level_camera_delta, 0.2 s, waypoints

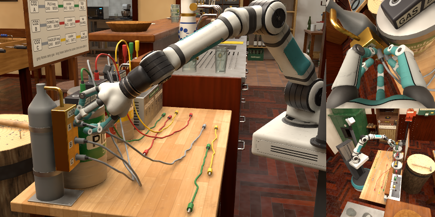R -212 312 992, -78 61 17, 59 79 -15, 39, tips 0 -27 147, 25 -8 147, 16 23 147, -16 23 147, -25 -8 146. Base. Camera 547, 0 27 96, 100 0 0

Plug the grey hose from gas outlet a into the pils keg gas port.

R503499499500500500503t500497500i503499500m502502500r499502499l497500500 B500500500
